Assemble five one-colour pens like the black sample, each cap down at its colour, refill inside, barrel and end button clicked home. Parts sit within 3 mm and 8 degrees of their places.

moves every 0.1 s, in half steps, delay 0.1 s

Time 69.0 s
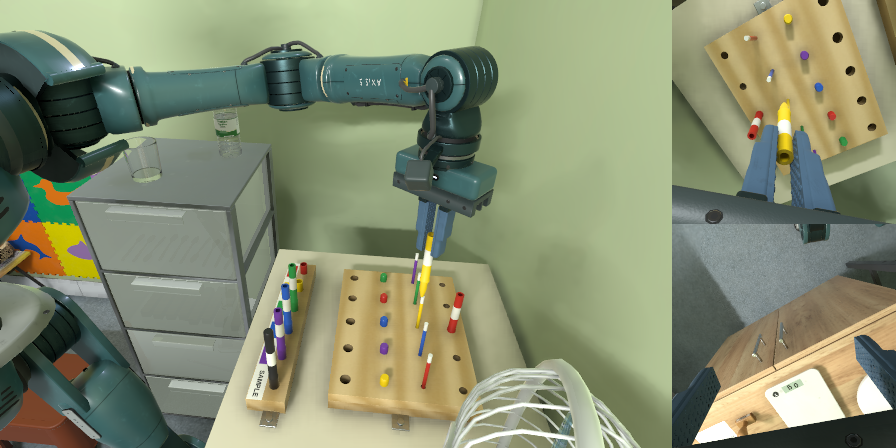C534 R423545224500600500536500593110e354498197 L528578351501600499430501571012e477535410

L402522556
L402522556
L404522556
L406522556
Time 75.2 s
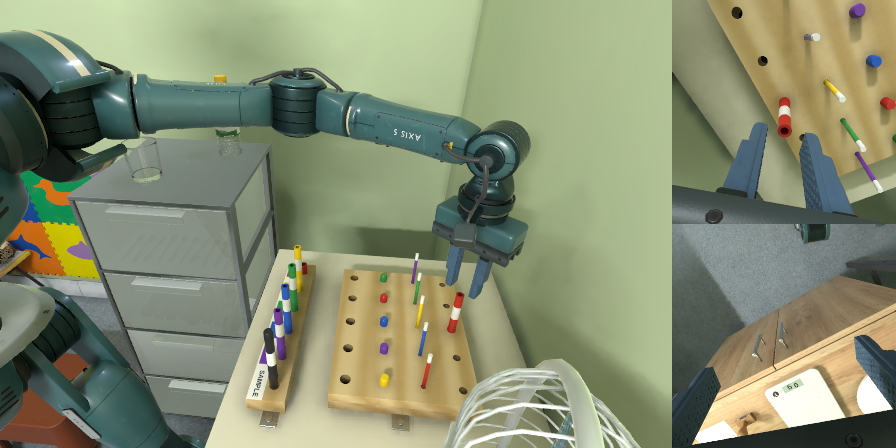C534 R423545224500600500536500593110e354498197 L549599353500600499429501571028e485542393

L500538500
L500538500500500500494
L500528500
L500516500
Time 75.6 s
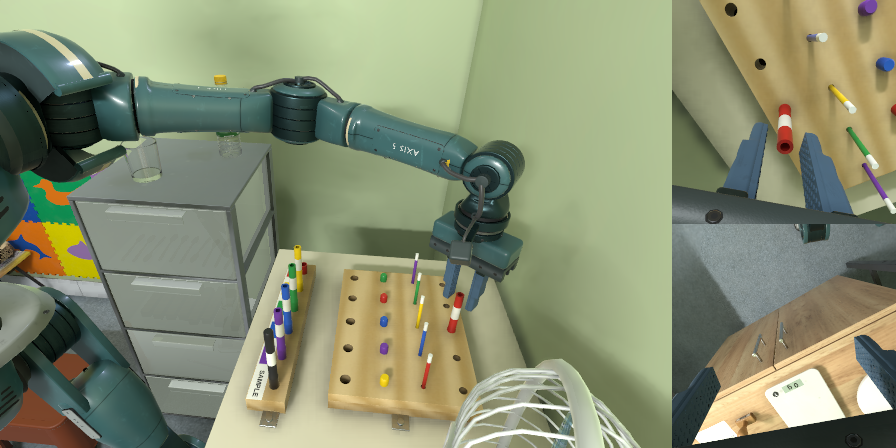C534 R423545224500600500536500593110e354498197 L549606353500600499429501571022e485545392

L500508500
hold
hold
L500498500500500500478
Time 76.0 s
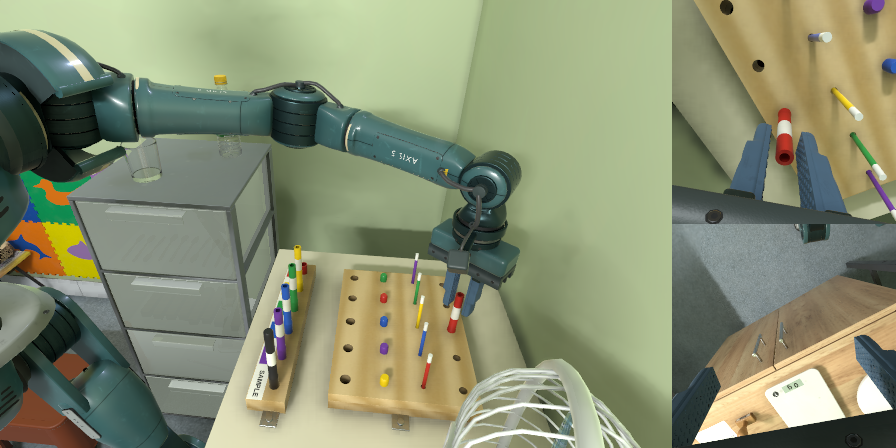C534 R423545224500600500536500593110e354498197 L549608353500600499429501571022e485545392

hold
hold
hold
hold
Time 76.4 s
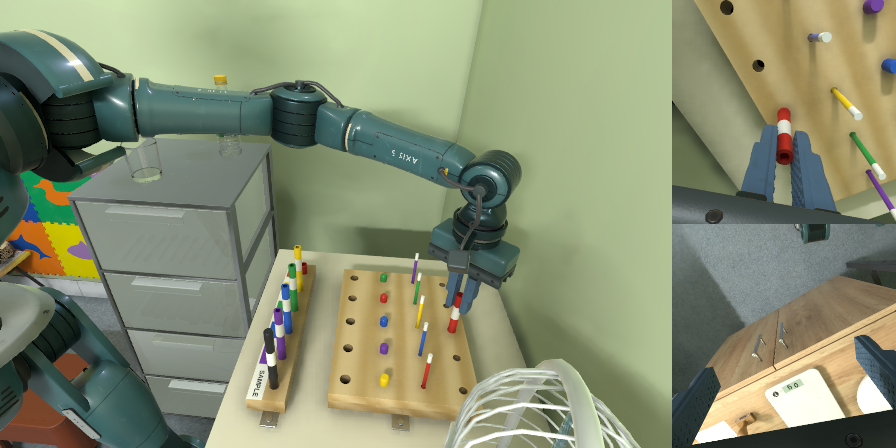C534 R423545224500600500536500593110e354498197 L549608353500600499429501571012e485545392

hold
L500470500
L500436500
L500408500
L495398503
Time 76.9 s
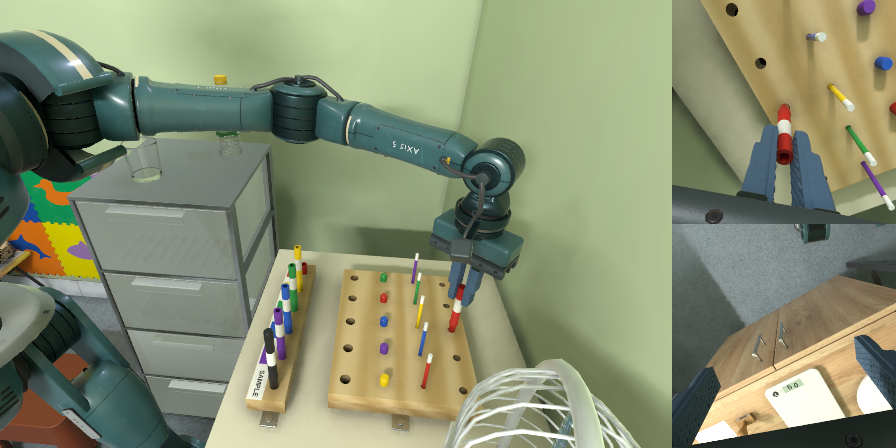C534 R423545224500600500536500593110e354498197 L549599353500600499430501571012e485540393

L480398511
L460410522
L435442539
L417476550
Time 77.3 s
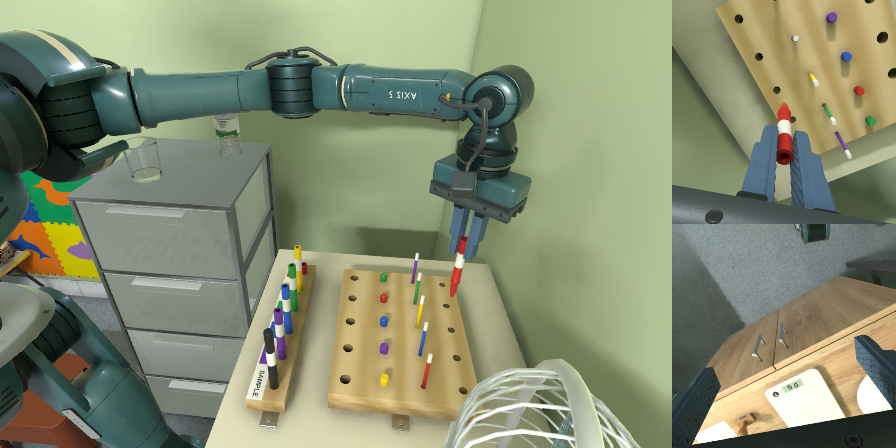C534 R423545224500600500536500593110e354498197 L544579356501600499430501571012e482534403

L407502554
L403514554
L403520554
L405522554
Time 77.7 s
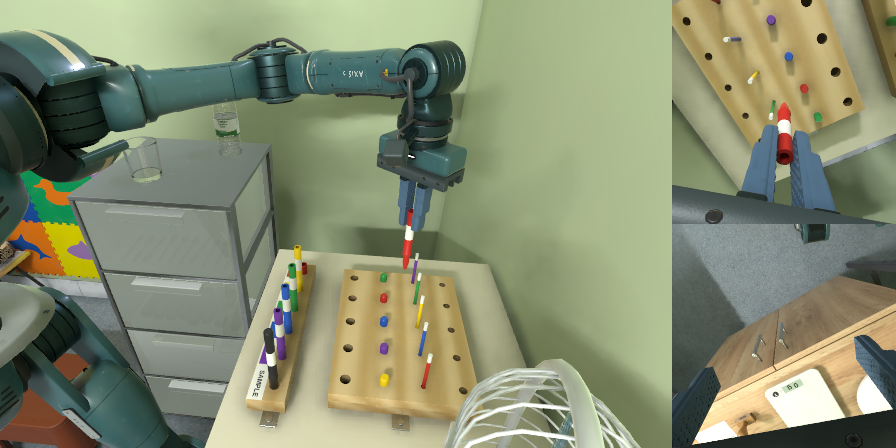C534 R423545224500600500536500593110e354498197 L524579367501600499430502571012e468536422

L405522554
L405520554
L405522554
L405524554
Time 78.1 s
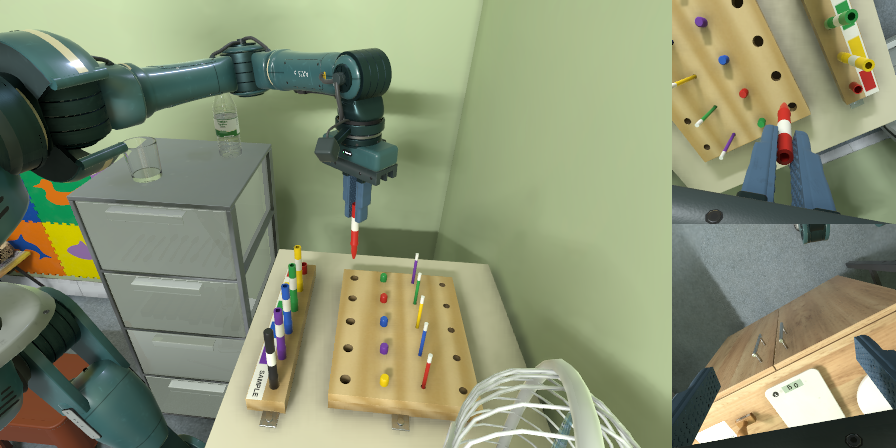C534 R423545224500600500536500593110e354498197 L504583379501600499430501571012e451536436

L411532549
L425538541
L454542525
L480540511
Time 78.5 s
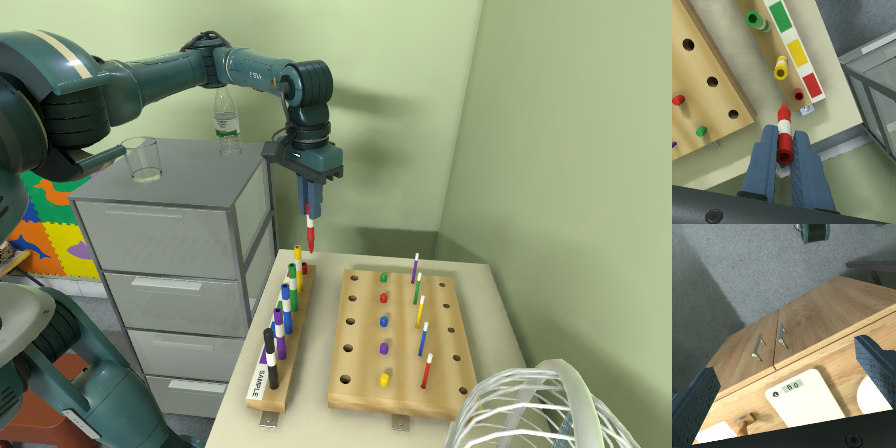C534 R423545224500600500536500593110e354498197 L488588388501600499429501571012e436535443

L495526503e495506503
hold
hold
hold
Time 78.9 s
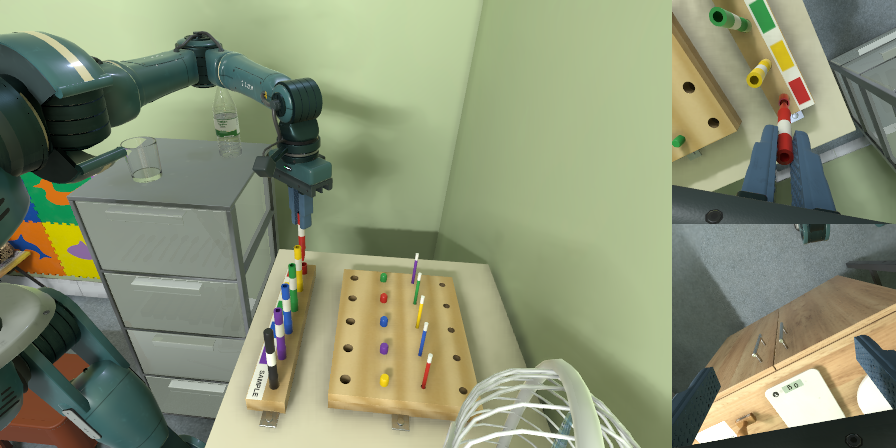C534 R423545224500600500536500593110e354498197 L486594389500600499430501571012e433535444

L502508502
L504518503
L502526502
L502532500
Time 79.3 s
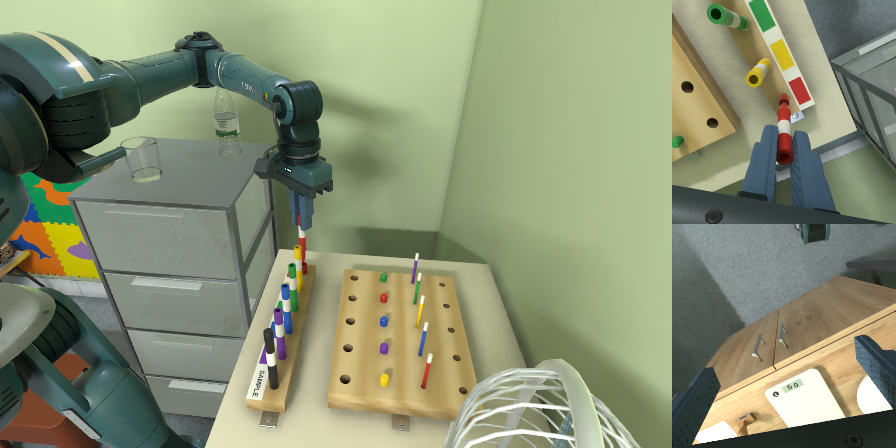C534 R423545224500600499536500593110e354498197 L486596390500600499429501571012e433535444

L500536500
L500536500
L500536500
L500538500
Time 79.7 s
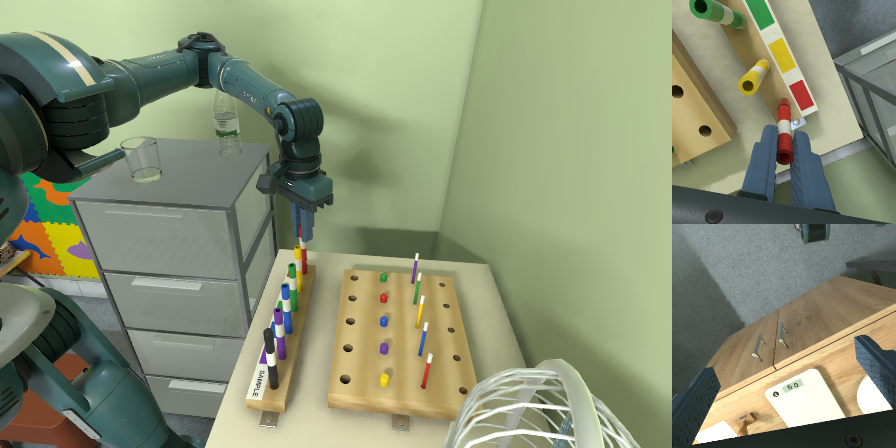C534 R422545224500600500536500593110e354498197 L486602390500600499430501571012e434535443

L500534500
L500526500
hold
L500526502
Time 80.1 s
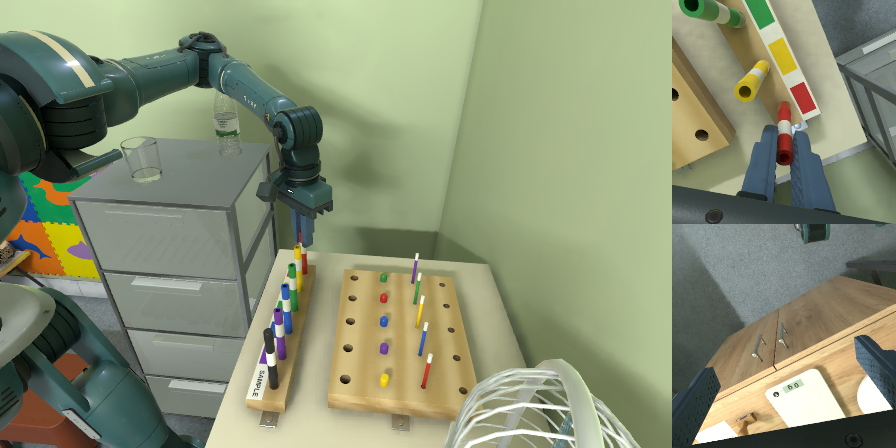C534 R422545224500600500536500593110e354498197 L486604390501600500429501571012e435535443

L500526502
hold
L500522500
L500514500
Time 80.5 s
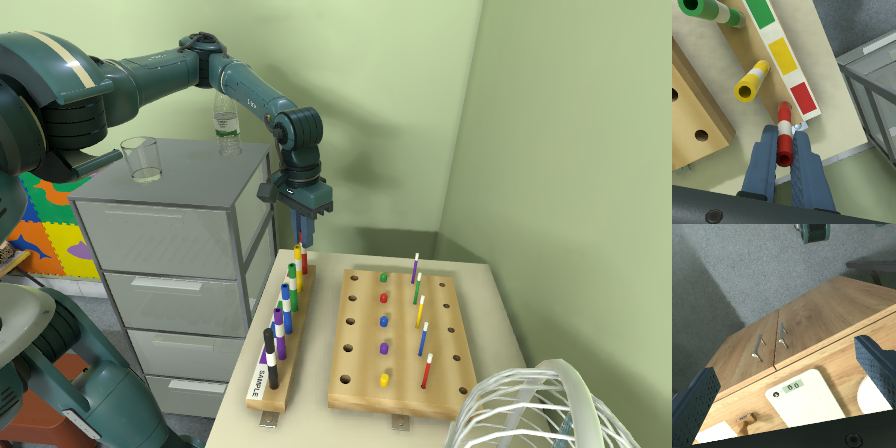C534 R422545224500600500536500593110e354498197 L486605390501600500429501571012e435535443

L500504502498500500516
L500502502
L500498500500500500500
hold
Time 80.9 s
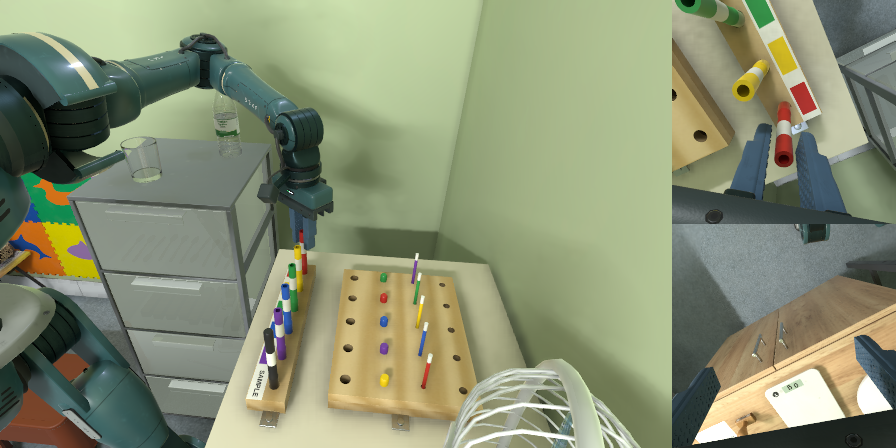C534 R423545224500600500536500593110e354498197 L486605390501600499430501571028e435535443

hold
L500500500
hold
hold
L500470500500500500496
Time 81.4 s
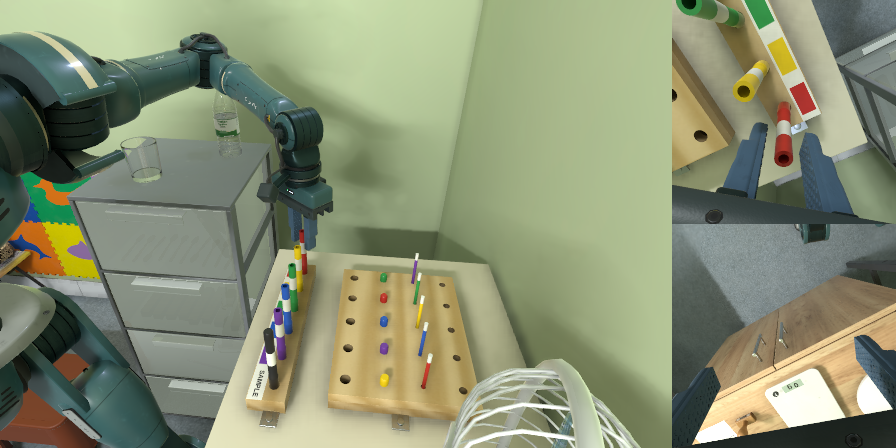C534 R423545224500600499536500593110e354498197 L486605390500600499430501571028e435535443

L504440499
L525434496
L550448492
L581474486
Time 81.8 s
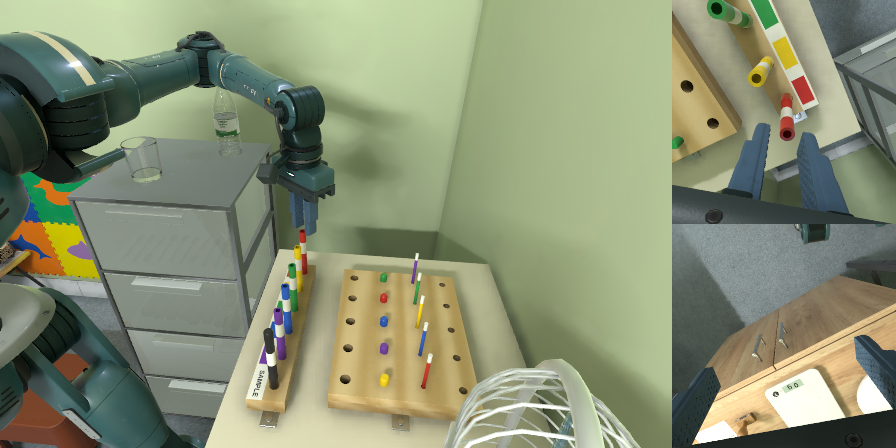C534 R423545224500600500536500593110e354498197 L489594389501600499429501571024e438536442

L602494483
L612504483e588506457
L614504483e585502450
L614506481e582502444
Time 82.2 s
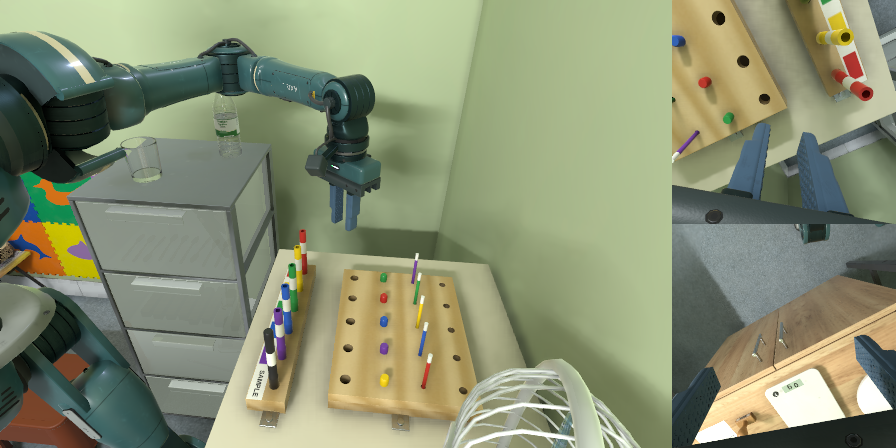C534 R423545224500600499536500593110e354497197 L511592386500600499429500571024e455537433

L612508481e576506439
L604514484e568504438
L589522487
L556534492
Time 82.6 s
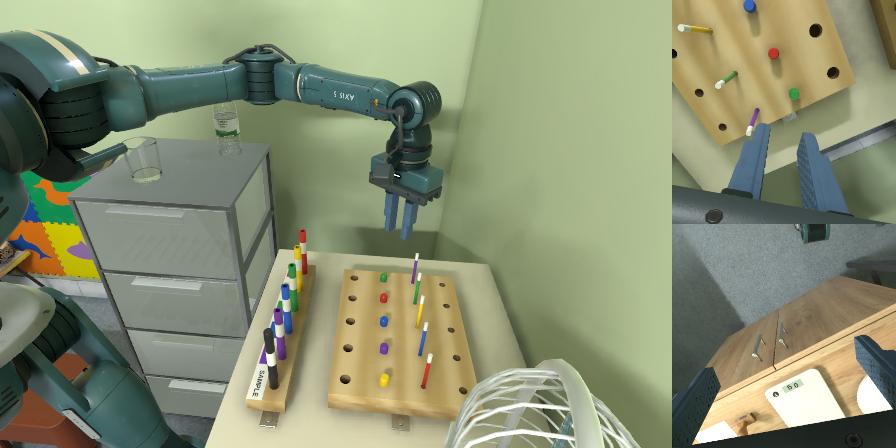C534 R423545224500600500536500593110e354498197 L533595382500600499429500571024e470538420

L525540498
L506528501
hold
hold
